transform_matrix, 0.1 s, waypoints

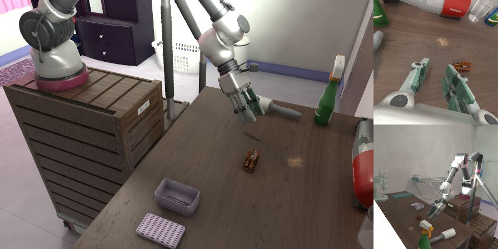R 177 593 90, 21 60 -78, 96 -26 5, 41. Camera 928 717 583, -74 -34 -59, -41 91 -1
matrix: 0.174 0.963 0.206 0.177 0.758 -0.265 0.596 0.593 0.629 0.052 -0.776 0.090; gripper: 0.041

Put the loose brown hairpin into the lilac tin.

matrix: 0.272 0.941 0.201 0.169 0.745 -0.338 0.575 0.594 0.609 -0.007 -0.793 0.079
